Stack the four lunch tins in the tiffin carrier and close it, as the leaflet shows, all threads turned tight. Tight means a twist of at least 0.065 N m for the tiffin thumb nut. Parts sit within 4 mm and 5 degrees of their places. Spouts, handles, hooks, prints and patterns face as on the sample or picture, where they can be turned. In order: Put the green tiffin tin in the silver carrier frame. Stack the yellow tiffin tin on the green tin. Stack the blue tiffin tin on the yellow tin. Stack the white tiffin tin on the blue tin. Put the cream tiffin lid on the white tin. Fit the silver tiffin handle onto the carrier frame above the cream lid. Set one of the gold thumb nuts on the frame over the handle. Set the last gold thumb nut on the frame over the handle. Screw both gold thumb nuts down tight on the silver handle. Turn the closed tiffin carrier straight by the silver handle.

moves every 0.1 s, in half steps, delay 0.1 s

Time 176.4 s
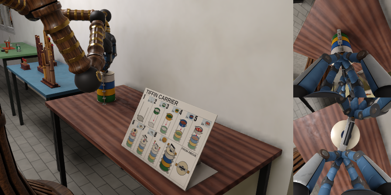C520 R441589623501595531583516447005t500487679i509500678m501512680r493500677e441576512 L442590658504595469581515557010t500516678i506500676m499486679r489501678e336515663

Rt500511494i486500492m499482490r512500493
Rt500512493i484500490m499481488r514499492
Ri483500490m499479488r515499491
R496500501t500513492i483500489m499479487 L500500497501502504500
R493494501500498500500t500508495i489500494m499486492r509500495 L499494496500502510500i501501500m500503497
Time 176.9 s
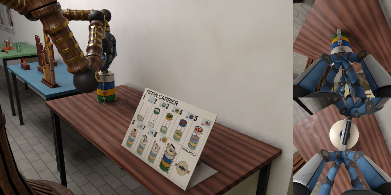C520 R441589623501595531582517446004t500488679i509500678m501512680r493500677e441576512 L442590658504595469581515557011t500516678i506501676m499486679r489501678e337515662

R494490499501488494500t500503498i497500498m500494496r502499499e519492505 L499490496500490513500m500503498
R496488498500472490500t500502498m500494496r502499499e528488503 L499488496500472513500t500498499
R497490497500448484500i497500498e537484501 L497490497501448517500
R499494498499426477500e549478496 L499494498502424524500m500504498e507496499
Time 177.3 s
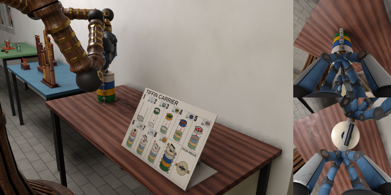C520 R440588623502595530588513455007t500486679i510500678m500513680r491500678e444575513 L442588658499595469574522564011t500516678i508501677m499486678r489501678e339513662

R500498497500414472500 L499498498500412528500
R502500499500410472500r502500498e563468495 L500498497500410528500
R502500499498410473500 L500500497501412530500e506502495
R500498497497410471500 L499498498501412530500
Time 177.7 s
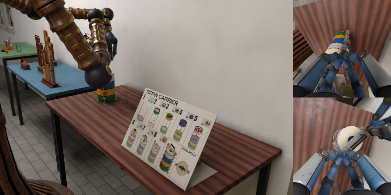C520 R440587623502595531597491523007t500486679i510499678m500513680r491500678e459568511 L442587658499595469508531595011t500516678i508501677m499486678r490501678e340513662

R500498497497410471500m501494497e571452498 L499498498503410529500m500504498e507500496
R499498498498410473500 L497500497503410529500
R499498498498412473500e572442503 L499498498500410528500
R499498498498412473500 L499500498500410528500e507502496
